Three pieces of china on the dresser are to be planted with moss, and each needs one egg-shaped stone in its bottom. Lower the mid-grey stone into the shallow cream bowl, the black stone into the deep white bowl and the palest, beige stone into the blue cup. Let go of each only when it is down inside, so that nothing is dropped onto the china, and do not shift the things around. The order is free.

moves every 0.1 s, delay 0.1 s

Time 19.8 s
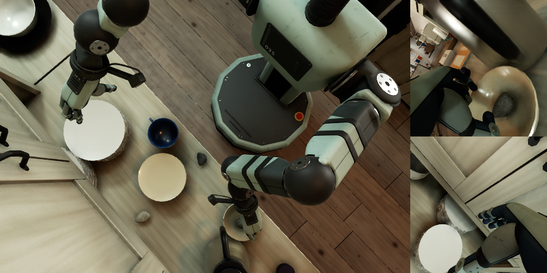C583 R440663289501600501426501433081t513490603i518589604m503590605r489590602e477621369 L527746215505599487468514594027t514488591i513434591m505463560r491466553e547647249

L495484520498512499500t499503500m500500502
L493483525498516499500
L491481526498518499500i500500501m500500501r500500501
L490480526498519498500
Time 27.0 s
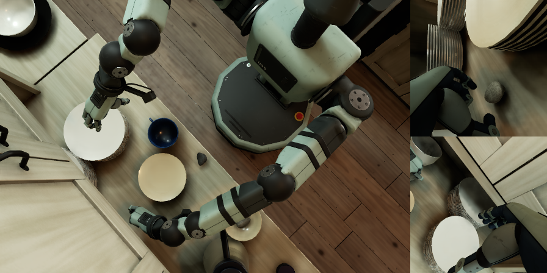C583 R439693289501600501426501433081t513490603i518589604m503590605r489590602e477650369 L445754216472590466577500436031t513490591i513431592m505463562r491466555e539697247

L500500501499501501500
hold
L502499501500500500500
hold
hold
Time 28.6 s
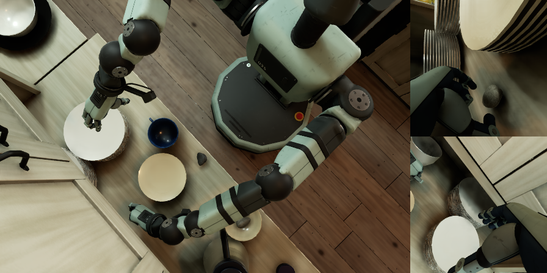C583 R440692289501600501426501433081t513490603i518589604m503590605r489590602e477650369 L445757218470589466576500435031t513490591i513431592m505463562r491466555e540696246

L502506501
L501502501
hold
hold
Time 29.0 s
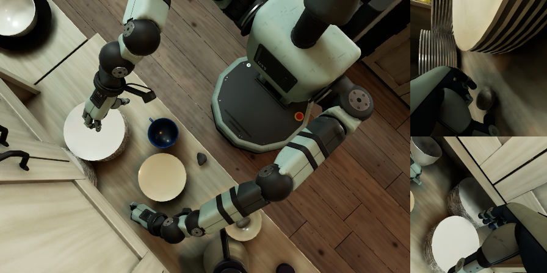C583 R439693289501600501426501433081t513490603i518589604m503590605r489590602e477650369 L445758218470589466576500435031t513490591i513431592m505463562r491466555e540697246

hold
L502501501
L502504501
L502505501
L501504501
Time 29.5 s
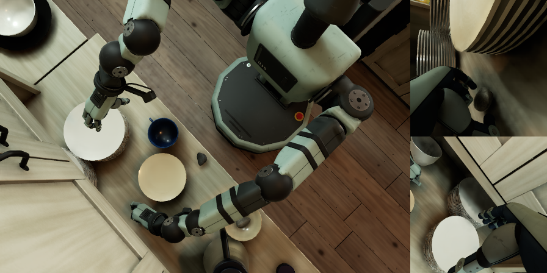C583 R440693289501600501426501433081t513490603i518589604m503590605r489590602e477650369 L445760218470589466576500435031t513490591i513431592m505463562r491466555e540698246

L501504501
L501505501500499500500
L502505500
L502499501500500500500
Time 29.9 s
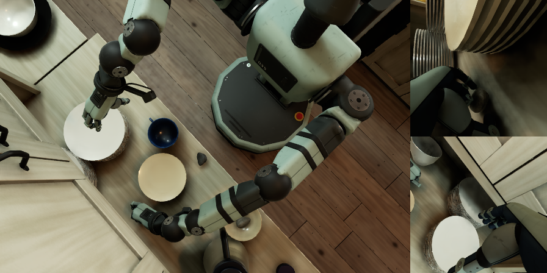C583 R440692289501600500426501433081t513490603i518589604m503590605r489590602e477650369 L445761218470589466576500435031t513490591i513431591m505463562r491466555e539699246

hold
hold
hold
hold
hold
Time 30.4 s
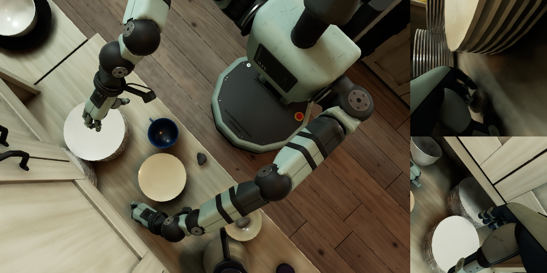C583 R440692289501600501426501433081t513490603i518589604m503590605r489590602e477650369 L445761219470589466576500435031t513490591i513431592m505463562r491466555e539699246

Lt500498500i500502500
Lt500495500i500504500
hold
Lt501495500i501505500
Li501505500
Li501505500
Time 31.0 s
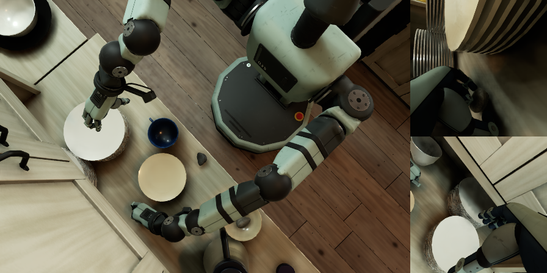C583 R440692289501600501426501433081t513490603i518589604m503590605r489590602e477650369 L445761219470589466576500435024t513485591i513435592m505463562r491466555e539699246

Li500505500
Lt500499500i500505500
Lt500501500i500501500
L502500500t500499499i501502499m500500499r500500499
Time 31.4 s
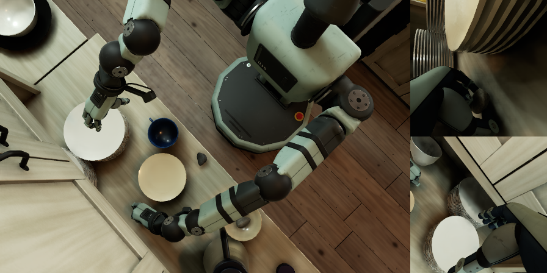C583 R440692289501600500426501433081t513490603i518589604m503590605r489590602e477650369 L445761219470589466576500435020t514484591i514440592m505463562r491466555e539699246

Lt500497499i501503499m500500497r500500497
hold
L502500501t500496499i500505499m500500497r500500498
Lm500500497r500500498
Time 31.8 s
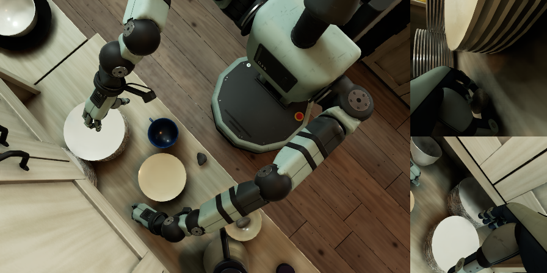C583 R440692289501600500426501433081t513490603i518589604m503590605r489590602e477650369 L445761218470589466576500435018t514483590i514441591m505463560r491466553e539699246

Lt500496499r500500498
Li501505499m500500497r500500498
Lt500498500i500503500r500499498
Lt500499500m500500499r500499499
Lm500500501r500499500
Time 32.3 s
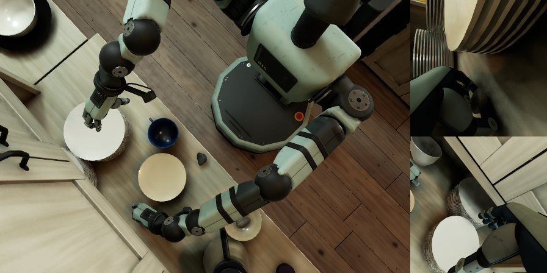C583 R440692289501600500426501433081t513490603i518589604m503590605r489590602e477650369 L445761218470589466576500435016t514481590i514442591m505463555r491466550e539699246

hold
Rr500498500 Lr500500501
Ri501500500m501500500r500479500
Ri502500500r501454487
Rm502500500r502451465
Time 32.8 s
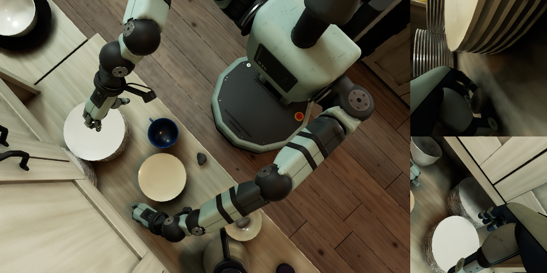C583 R440692289501600500426501433081t513490603i518589604m504590605r489575603e477650369 L445761218470589466576500435017t514481591i514441592m505463556r491465550e539699246

Rr502469455
Rr501491471
Rr500499487
Rr500500496
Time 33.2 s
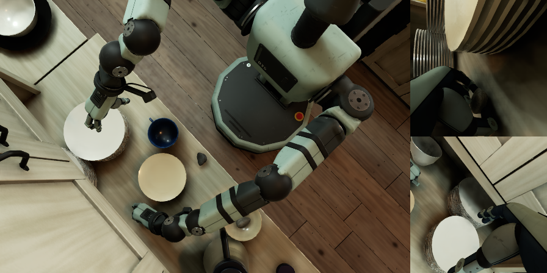C583 R440692289501600501426501433081t513489603i520589604m505590605r491534559e477650369 L445761218470589466576500435017t514481591i514441592m505463556r491465551e539699246

R501500500500499500500t500502501i500495501m500498500 L501499500
R503501498499497500500t500505501i500492501m500494500 L501492501t500498499i501504499
R504503496498494500500t500508501i500490501m500491500 L501485501500499500500t500499499
R505504494498491500500t500510501i500490500m500490500 L501482502503498500500
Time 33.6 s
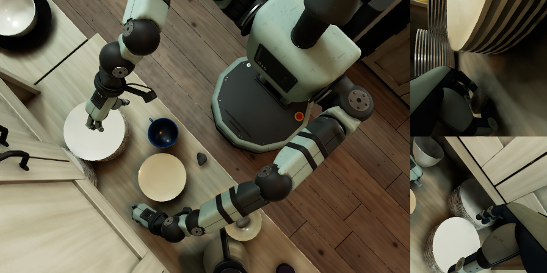C583 R440693288501600500428500430078t513493604i520582605m505585605r491534556e477650370 L445760218470589466576500435017t514481591i514441592m505463556r491465551e540698246

R506505493498490501500t500511500i500490500m500490500 L502483503506496500500
R507506492498489501500t500511500i500490500m500490500 L503484504510492500500m500500501
R506506491497489500500t500511500i500496500m500489500 L503485505514490500500
R506506492497489500500t500505500i500496500m500495500 L503485506515489500500
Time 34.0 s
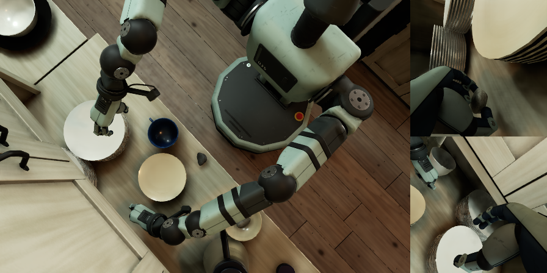C583 R442696284500600497440498420052t513506605i520569606m505572605r491534556e474653372 L445753220473593474581507442017t514481590i514442592m505463557r491465551e541694245

R506506492497489500500t500504500i500497500m500495500 L503485506515489500500
R506506492497489500500t500500499i500499500m500499500 L503485507515490500500
R506506492498488500500t500512499i500494500m500493499r500500498 L504486507516490500500
R506506492498488501500t500501500i500499500m500499500r500500499 L504487508516490499500
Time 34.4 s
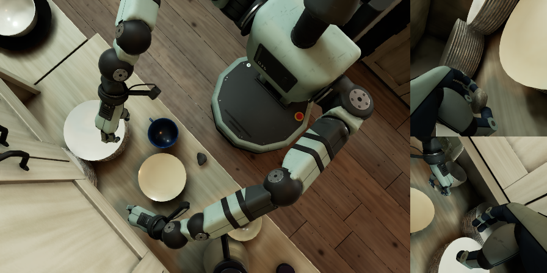C583 R444699280501600493456494410040t513513604i520566606m505566605r491534555e470656373 L446747223477597494590519461017t514481590i514442592m505463557r491465551e544692243

R506505492497489501500t500505500i500497500m500497500 L504489509516490499500
R507505492497489500500t500497500i500501499m500502500r500500501 L504489511516490499500
R506506492498489500500i500501500 L505490511516490498500
R506506492498489500500t500497500 L506491511516491498500
